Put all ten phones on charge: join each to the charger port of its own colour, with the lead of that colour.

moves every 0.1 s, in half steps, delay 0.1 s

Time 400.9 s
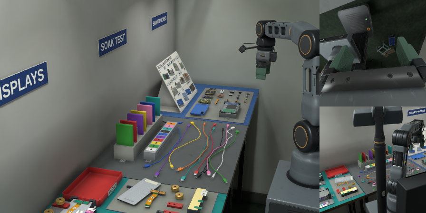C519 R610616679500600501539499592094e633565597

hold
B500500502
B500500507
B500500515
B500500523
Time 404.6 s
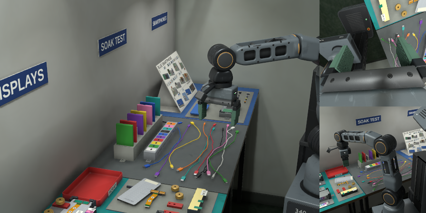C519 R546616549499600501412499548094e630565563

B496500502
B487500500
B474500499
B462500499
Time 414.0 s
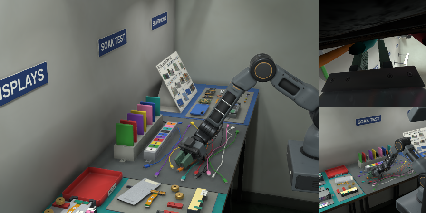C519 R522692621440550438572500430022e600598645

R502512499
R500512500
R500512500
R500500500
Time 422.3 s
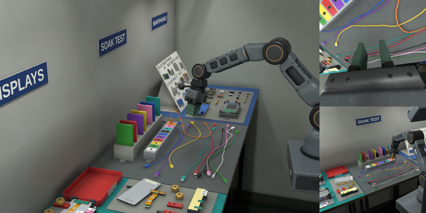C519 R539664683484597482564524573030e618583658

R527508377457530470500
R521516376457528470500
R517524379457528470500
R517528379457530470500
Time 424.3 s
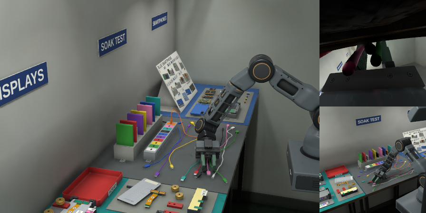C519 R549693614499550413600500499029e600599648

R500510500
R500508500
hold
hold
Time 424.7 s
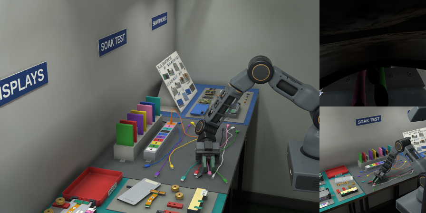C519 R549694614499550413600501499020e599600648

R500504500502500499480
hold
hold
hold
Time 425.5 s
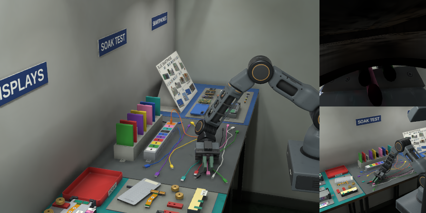C519 R549694614498550413600502499013e599600648

hold
hold
hold
R502486506507496502500
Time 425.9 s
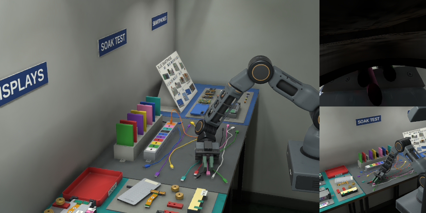C519 R549694614498550413600502499013e600600648

R500466516516490506500
R492444539527482517500
R483434560536474526500
R478432578540470527500
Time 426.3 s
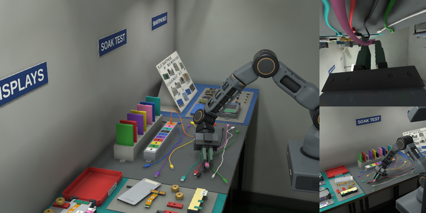C519 R547683622502565424598513513013e606591648

R472436590543470528500
R471442599541470528500
R470448603541470528500
R467452608540472527500
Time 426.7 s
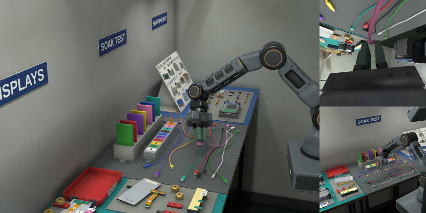C519 R540670643500585448588525541013e612586650

R465456611540472527500
R464464613541470528500
R463470616541470528500
R463478616541472528500
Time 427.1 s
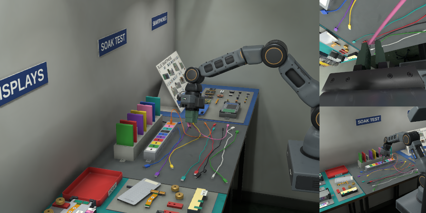C519 R532661668489596474570526566013e613586654

R461486618541472528500
R461498618541470530500
R461510616541470530500
R462528612543470530500
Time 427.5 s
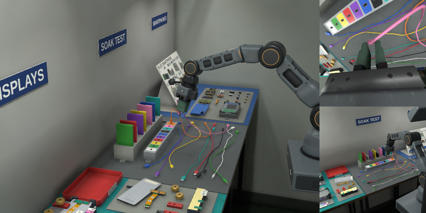C519 R523660693470595499548516586013e612589660

R463546603541472528500
R472570580531478523500
R480586555521484517500
R489576530513492509500
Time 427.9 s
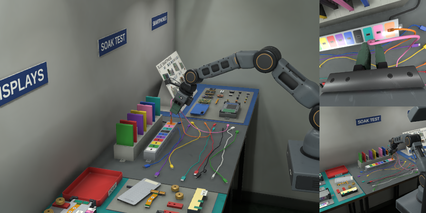C519 R516673711453587514530501595013e609596666

R497556511
R501530502
hold
hold
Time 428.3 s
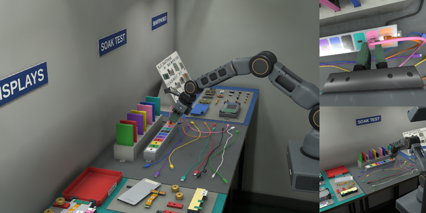C519 R516680712452586515529500596013e607600668

hold
R500508500
R500516500
R500516500
R500512500
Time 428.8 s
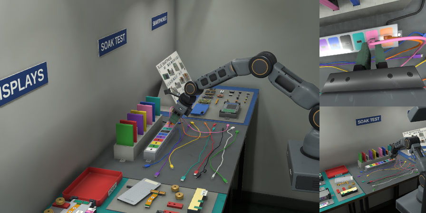C519 R516682712452586515529500596013e606601668

R500514500499500498500
R499518498
R501522498497500497500
R501526498497500495500
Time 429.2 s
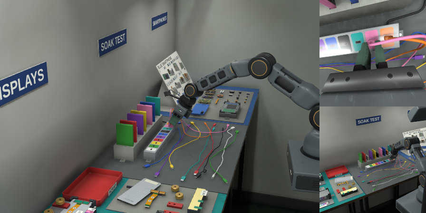C519 R516684712452586515529500596013e606601668

R502526499
hold
hold
R502510499499500498500
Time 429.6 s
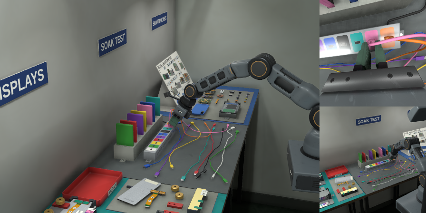C519 R516685712452587515529500596013e606602669

R500502500500500500510
R500500500500502500507
hold
R500498500500500500500
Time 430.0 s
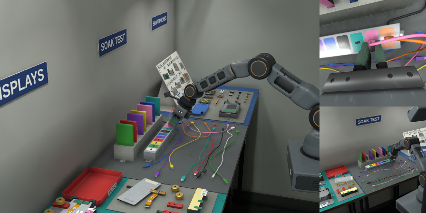C519 R516685712452586515530500596013e606602668

hold
hold
R502496499
R512478493498502499500
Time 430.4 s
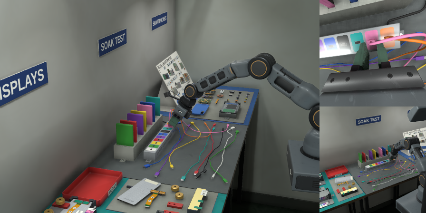C519 R516685712452586515529500596020e606601668

R524456481493506498500
R539436459481516491500
R544426432469526484500
R540434409459532480500
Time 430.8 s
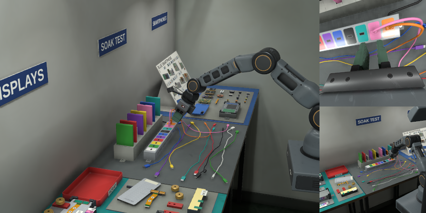C519 R522674706457590510538508592020e612591664

R534450394455534477510
R523468384453536477500
R515482380453536477500
R508492376450536476500
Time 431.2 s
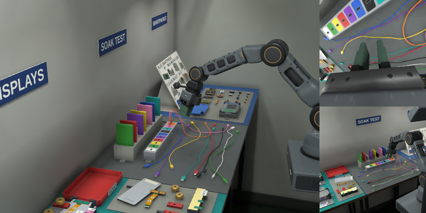C519 R529664683472595489563527573027e615585656

R502502375450536476500
R497512374453538477500
R494518375453538477500
R492524378451536478500
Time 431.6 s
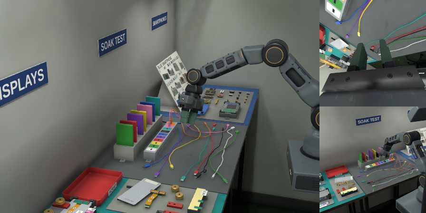C519 R530665656481591462585535541030e613585651

R489530381451536478500
R487536381453536477500
R485540384453536477500
R483546389451538478500
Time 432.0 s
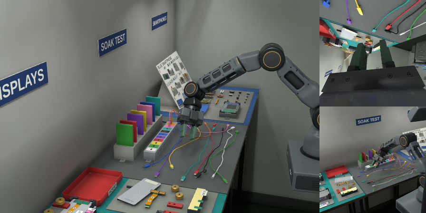C519 R528672630482576438596527505030e607590647

R481554397451538478500
R483556412455536479500
R485558427460532482500
R489552451474520488500
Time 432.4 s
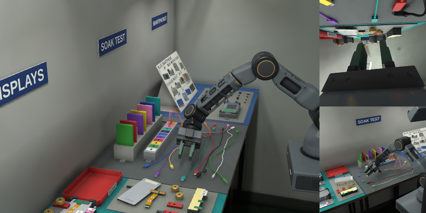C519 R525683609474556421596506472030e599599642

R493544473489508497500
R497526488
hold
hold
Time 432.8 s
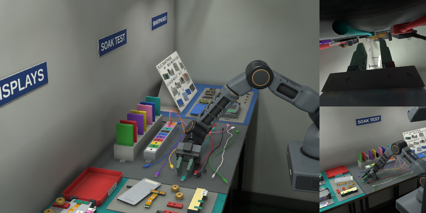C519 R524691604470550419594501466030e597603641

R500500500
R500500500499500498492
R502504499
R502510499
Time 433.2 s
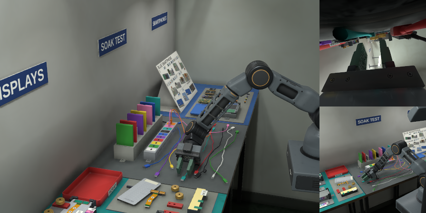C519 R524691604471550419594500466025e596604641

R502514499
R500514500
R500512500
R500510500500502500500
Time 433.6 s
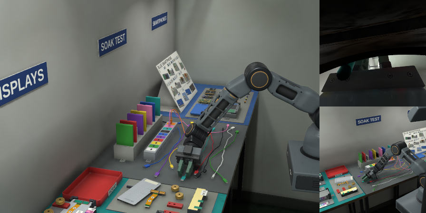C519 R524694604471550419594500466022e595605641

R500506500
hold
hold
R502504499500500500478
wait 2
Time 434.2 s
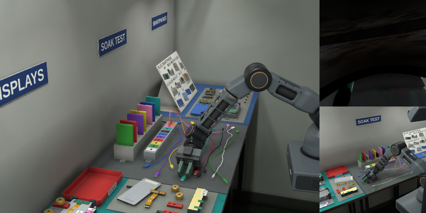C519 R524694604470550419594500465022e595606641

hold
R498504501
hold
hold
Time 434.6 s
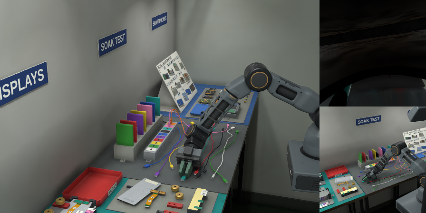C519 R524694604470550419594500465013e595606641

hold
R500484506509494504500
R500464516519486507500
R500444537528476513500
R497436559540468518500
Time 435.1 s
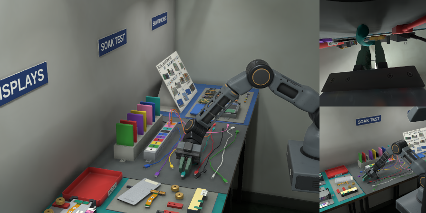C519 R524687608475558423597509476013e599600642

R496434578545464521500
R495438588547464521500
R493442599547464521500
R491446606547462523500
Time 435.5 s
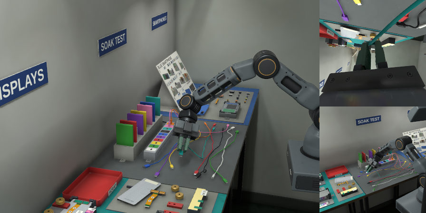C519 R522673627482578440595529509013e605593645

R492452610547462523500
R491458612547464521500
R490464617547464521500
R488470619545464521500
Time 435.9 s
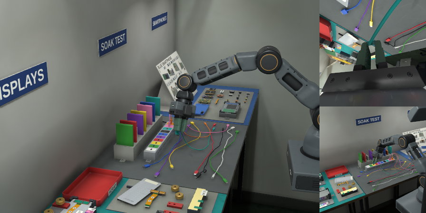C519 R520664651481592465582534546013e607590650

R488476619545464523500
R488484619547462523500
R486496620547462523500
R486508620547462523500
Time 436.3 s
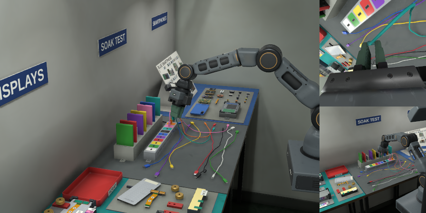C519 R517660677471595491559525577013e609590655

R487526615547464523500
R487546605545466521500
R487570584538470517500
R491584560526478514500
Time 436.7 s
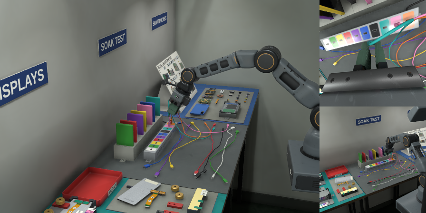C519 R513669700456589511534505594013e608594661

R497576534515490508500
R499558513
R501532502
hold
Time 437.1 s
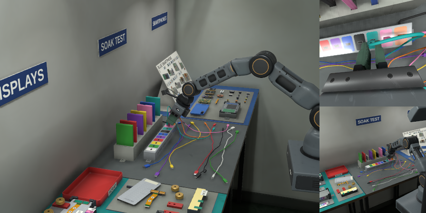C519 R513681704452587515530500595013e605599664

hold
hold
R500508500
R500514500
R498514501
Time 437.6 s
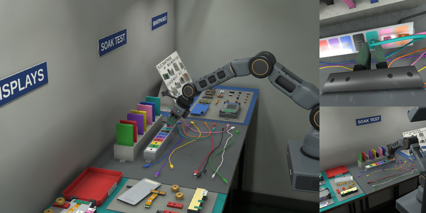C519 R513682704452587515530500595013e605600664

R500512500
R499514498499500498500
R499518498
R500524500499500496500
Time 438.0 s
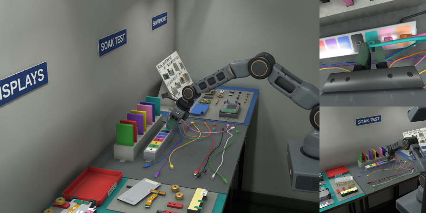C519 R513684704452587515530500595013e604601665

R502528499497498495500
R502526499
hold
hold
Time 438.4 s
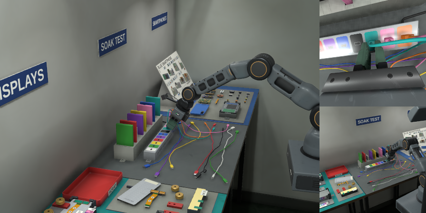C519 R513685704452587515529500596013e604602665

R502510499499500498500
R500502500500500500510
R500500500500500500507
hold
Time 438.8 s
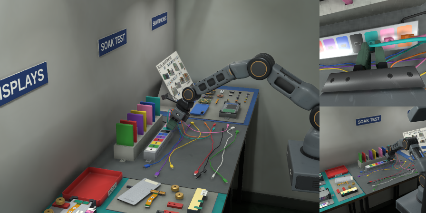C519 R513685704452586515529500596016e604601665

hold
R501496498499502498500
R510478491496506499500
R518458481491514498500
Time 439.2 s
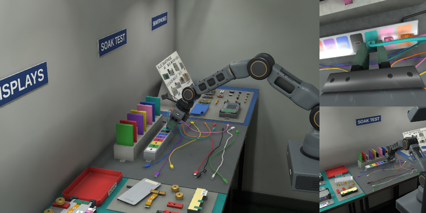C519 R514683704453587515531501595020e605599664

R517438464482528496500
R512426445474542495500
R502424431469550494500
R492430423467554492510
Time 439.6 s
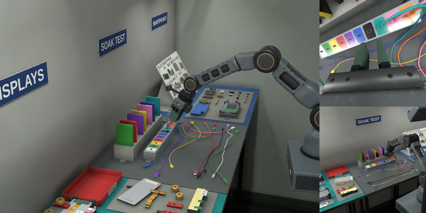C519 R516668693459591512557515581020e610591658

R481440420465556493500
R473446416465556493500
R471454415465556493500
R467462414465556495500
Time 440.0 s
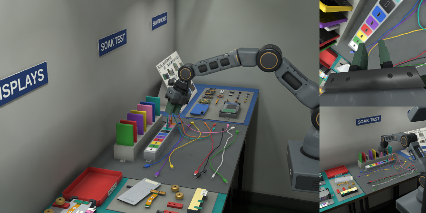C519 R512656675468595503585528544030e608590652

R463470415465556495500
R459478416465556493500
R457488416465556493500
R455498419463556493500
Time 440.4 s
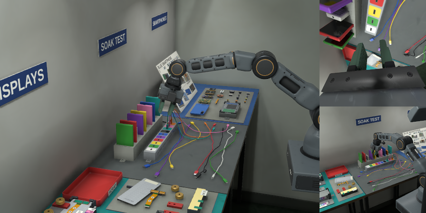C519 R503651656472595491596528497030e601598647

R454512421464556495500
R455526425465556495500
R456544429465556493500
R458562435465554495500
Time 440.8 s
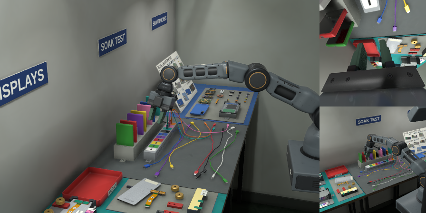C519 R494657639470593478586516451030e593610642

R460588444468552496500
R467606455472546495500
R478614471482530496500
R487612483492514500500
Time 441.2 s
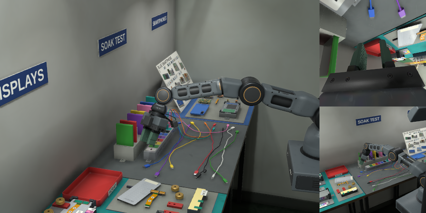C519 R487678628465589470566501425030e589623640

R494586493
R498558499
R498526501
R501506502500500500500
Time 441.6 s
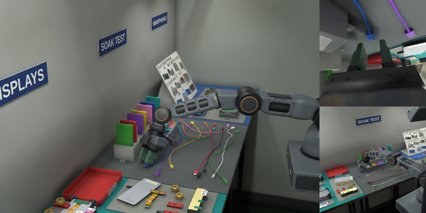C519 R486692627464588470564500423030e587630639

R501500502
hold
R500502500500500500492
R500504500500502500500
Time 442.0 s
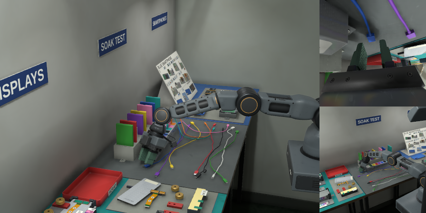C519 R486692627464588470564500423030e587630639

R500510500
R499514498500502500500
R500514500
R500512500
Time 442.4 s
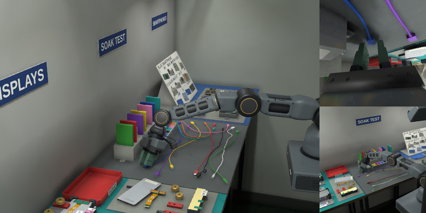C519 R486695627464588470563500422022e587631639

R500510500
hold
R500504500
R500504500500500500478
hold
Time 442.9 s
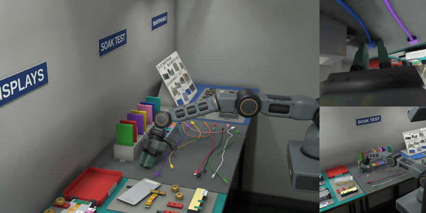C519 R486696627463588471563500422022e587632639

hold
hold
hold
hold
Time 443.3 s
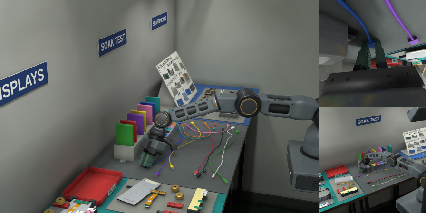C519 R486696627463588471563501422013e587632639

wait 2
R501492496499504498500
R501480489499506498500
R502472483500510500500
R504478478500516500500
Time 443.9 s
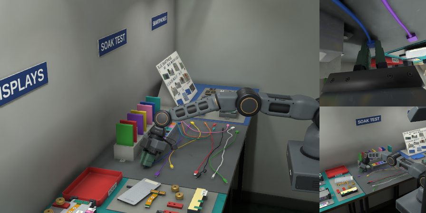C519 R486693626463588472560500420013e587628638

R503488474500518500500
R503498472500520500500
R503506474500520500500
R504514476500516500500
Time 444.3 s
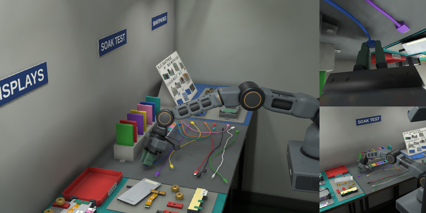C519 R487692620459588478547500412013e589622634

R502522483500512500500
R501526489500508500512
R501516496500504500500
R499504498500502500500
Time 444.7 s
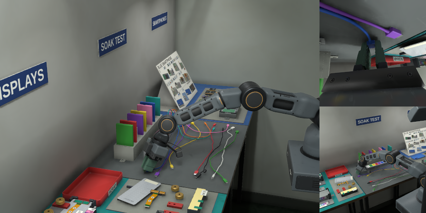C519 R488696617457588480541500409013e589622632

hold
hold
hold
R501502502
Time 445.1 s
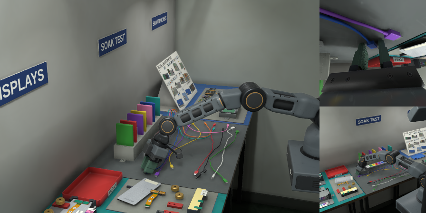C519 R488696617457588481541500409025e589622631

hold
hold
hold
R501482502498500507500
